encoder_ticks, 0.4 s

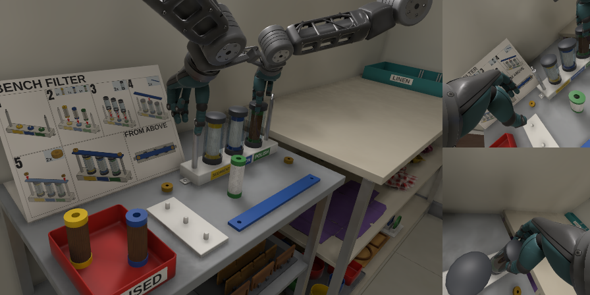R joints -9 25 -57 101 -30 -89 113, 261 -150 168, 1 -1 -100, 65 -76 1, 48, tips 16 14 125, 24 78 125, 5 78 125, -10 42 56. L joints -19 59 -63 123 -38 -52 88, 175 194 217, 0 -1 -100, -98 18 0, 54, tips 15 -12 125, 24 -81 126, 7 -82 125, -10 -41 66. Torso joints 713. Base. Camera -324 630 487, 61 -66 -44, -70 -71 9
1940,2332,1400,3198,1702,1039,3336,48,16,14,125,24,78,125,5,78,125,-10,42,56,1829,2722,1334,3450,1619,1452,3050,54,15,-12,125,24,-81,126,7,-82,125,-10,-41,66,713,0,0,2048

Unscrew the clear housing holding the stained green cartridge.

2045,2568,1238,3285,1738,1407,3035,34,14,42,118,23,66,123,6,65,122,-10,43,56,1830,2721,1334,3450,1619,1451,3049,54,15,-13,125,24,-82,126,7,-81,125,-10,-41,66,713,0,0,2048
